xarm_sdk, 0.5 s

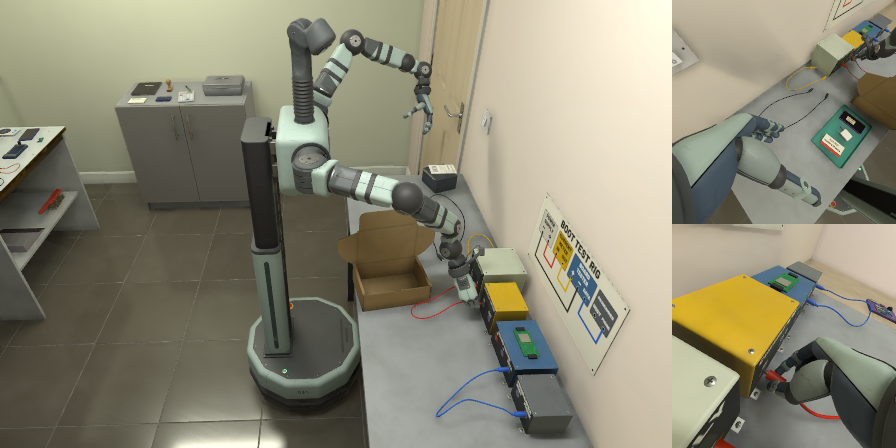R 588 -386 51, 46 11 -88, -4 -99 -14, 2, tips 12 29 104, 14 50 105, 6 37 55, -8 36 49. L 472 250 373, -61 -42 -68, -79 23 57, 81, tips 13 10 103, 18 -89 104, 3 -89 105, -11 -90 102. Base. Camera 109 -1403 1150, 3 80 -60, 100 -4 -1
right.set_servo_cartesian([587.7, -386.4, 50.9, -170.8, -26.5, -6.2])
right.set_gripper_position(24)
right.move_thumb(12.2, 29.0, 104.4)
right.move_index(13.5, 50.3, 104.9)
right.move_middle(5.7, 37.3, 54.7)
right.move_ring(-8.3, 35.8, 48.8)
left.set_servo_cartesian([471.9, 249.9, 372.5, 139.8, -27.9, -84.5])
left.set_gripper_position(850)
left.move_thumb(12.6, 10.3, 103.3)
left.move_index(17.7, -89.0, 104.3)
left.move_middle(3.3, -89.5, 105.3)
left.move_ring(-10.6, -90.1, 102.1)
base.move(0.0, 0.0, 0.0)

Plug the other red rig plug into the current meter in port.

right.set_servo_cartesian([591.1, -385.2, 50.4, -170.8, -26.6, -6.2])
right.set_gripper_position(0)
right.move_thumb(15.8, 45.7, 98.1)
right.move_index(16.1, 34.4, 98.8)
right.move_middle(5.7, 37.3, 53.1)
right.move_ring(-8.3, 35.8, 47.8)
left.set_servo_cartesian([472.6, 249.9, 372.2, 139.8, -27.9, -84.5])
